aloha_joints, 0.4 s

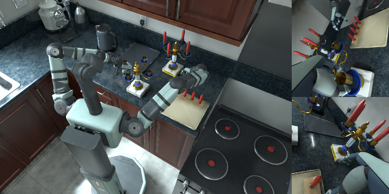R joints 134 28 -20 64 -51 -42 -13, 581 -362 188, -11 23 -97, 90 44 0, 74, tips 12 -4 104, 20 83 105, 5 83 105, -8 34 55. L joints 150 20 57 115 33 -16 -29, 437 -13 246, 0 0 -100, -71 70 0, 13, tips 8 -22 105, 17 -56 106, 5 -37 59, -8 -36 52. Torso joints 766. Base. Camera -417 -447 1212, 58 21 -78, 33 -94 -1
[2.616, 0.344, 0.997, 2.002, 0.569, -0.276, -0.508, 0.16, 0.008, -0.022, 0.105, 0.017, -0.056, 0.106, 0.005, -0.037, 0.059, -0.008, -0.036, 0.052, 2.334, 0.497, -0.352, 1.110, -0.889, -0.737, -0.226, 0.92, 0.012, -0.004, 0.104, 0.020, 0.083, 0.105, 0.005, 0.083, 0.105, -0.008, 0.034, 0.055, 0.766, 0.000, 0.000, 0.000]

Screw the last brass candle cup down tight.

[2.613, 0.343, 0.995, 1.999, 0.568, -0.276, -0.511, 0.00, 0.001, -0.033, 0.103, 0.024, -0.046, 0.104, 0.005, -0.037, 0.058, -0.008, -0.036, 0.052, 2.331, 0.498, -0.349, 1.106, -0.888, -0.739, -0.225, 0.92, 0.012, -0.005, 0.105, 0.020, 0.082, 0.105, 0.005, 0.083, 0.105, -0.008, 0.034, 0.055, 0.766, 0.000, 0.000, 0.000]
